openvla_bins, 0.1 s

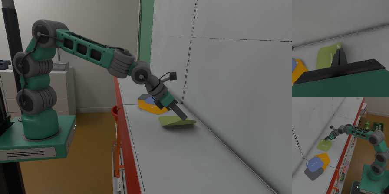R 154 80 732, 66 65 38, 20 34 -92, 2. Camera 1417, 6 -94 -33

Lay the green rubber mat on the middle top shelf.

128 137 128 128 128 128 71
